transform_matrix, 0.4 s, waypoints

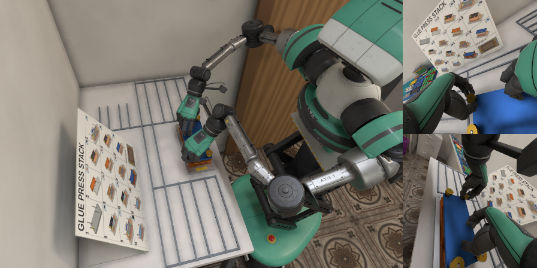R 464 -199 76, 6 9 -99, 56 82 11, 36, tips 15 22 125, 23 73 126, 6 73 125, -10 40 66, -22 39 60. L 485 -68 80, 0 0 -100, -95 -32 0, 16, tips 17 -31 123, 24 -62 124, 6 -62 123, -10 -40 62, -21 -39 56. Base. Camera 654 490 948, -20 -59 -78, -97 25 6
right matrix: -0.824 0.563 0.060 0.464 0.566 0.819 0.090 -0.199 0.002 0.109 -0.994 0.076; gripper: 0.036; thumb: 0.015 0.022 0.125; index: 0.023 0.073 0.126; middle: 0.006 0.073 0.125; ring: -0.010 0.040 0.066; little: -0.022 0.039 0.060
left matrix: 0.317 -0.948 0.000 0.485 -0.948 -0.317 -0.004 -0.068 0.004 0.001 -1.000 0.080; gripper: 0.016; thumb: 0.017 -0.031 0.123; index: 0.024 -0.062 0.124; middle: 0.006 -0.062 0.123; ring: -0.010 -0.040 0.062; little: -0.021 -0.039 0.056
base: 0.000 0.000 0.000

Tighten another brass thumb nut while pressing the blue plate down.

right matrix: -0.825 0.561 0.062 0.464 0.565 0.819 0.100 -0.198 0.006 0.118 -0.993 0.066; gripper: 0.035; thumb: 0.014 0.023 0.124; little: -0.022 0.039 0.059
left matrix: -0.149 -0.989 -0.001 0.488 -0.989 0.149 -0.001 -0.068 0.002 0.001 -1.000 0.080; gripper: 0.000; thumb: 0.019 -0.064 0.108; index: 0.022 -0.047 0.119; middle: 0.005 -0.048 0.118; ring: -0.010 -0.040 0.058; little: -0.021 -0.040 0.053
